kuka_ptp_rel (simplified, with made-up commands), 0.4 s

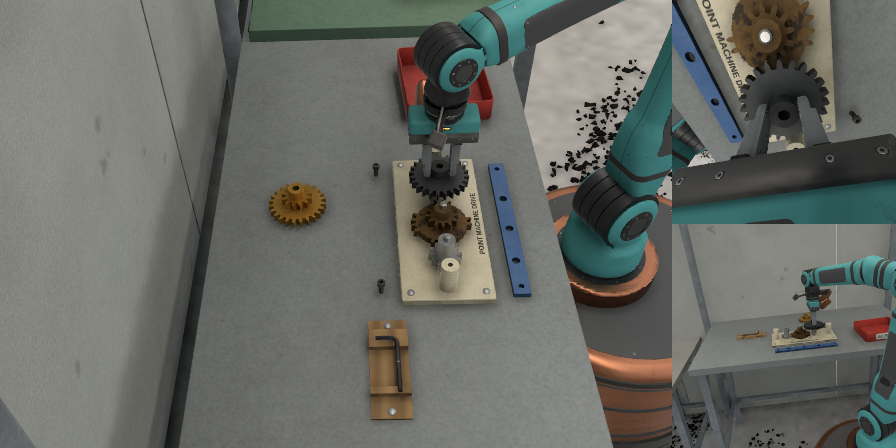R joints -32 -13 115 0 79 115, 448 242 90, 0 0 -100, 99 13 0, 32. Camera 469 1198 971, 11 -67 -73, -99 -13 -4

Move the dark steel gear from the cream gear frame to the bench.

PTP_REL {A1 -0.87, A2 3.51, A3 -5.97, A4 0.01, A5 2.48, A6 0.87}
GRIP(0.0)
